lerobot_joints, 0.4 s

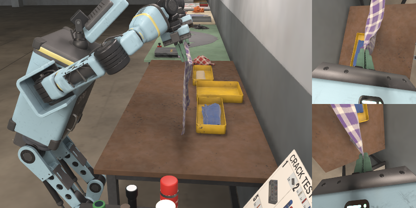R joints 143 21 -80 73 -87 104 -37, 581 -122 392, 34 0 -94, 94 0 34, 2. L joints 135 40 -71 79 109 -88 -49, 579 186 398, 30 -50 -81, -94 0 -35, 2. Torso joints 413. Base. Camera 633 -1402 701, -12 92 -37, 99 12 -1
{"right_j1.pos": 143.0, "right_j2.pos": 20.7, "right_j3.pos": -79.7, "right_j4.pos": 72.9, "right_j5.pos": -87.3, "right_j6.pos": 104.0, "right_j7.pos": -36.6, "right_grip.pos": 2, "left_j1.pos": 135.1, "left_j2.pos": 40.5, "left_j3.pos": -70.9, "left_j4.pos": 79.2, "left_j5.pos": 109.0, "left_j6.pos": -88.5, "left_j7.pos": -49.0, "left_grip.pos": 2, "t1.pos": 413.4, "forward.pos": 0.0, "left.pos": 0.0, "turn_left.pos": 0.0}

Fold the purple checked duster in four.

{"right_j1.pos": 142.1, "right_j2.pos": 21.5, "right_j3.pos": -79.8, "right_j4.pos": 74.6, "right_j5.pos": -87.7, "right_j6.pos": 103.3, "right_j7.pos": -36.0, "right_grip.pos": 0, "left_j1.pos": 133.6, "left_j2.pos": 41.4, "left_j3.pos": -70.9, "left_j4.pos": 80.9, "left_j5.pos": 108.4, "left_j6.pos": -87.2, "left_j7.pos": -48.8, "left_grip.pos": 0, "t1.pos": 413.3, "forward.pos": 0.1, "left.pos": 0.0, "turn_left.pos": 0.0}
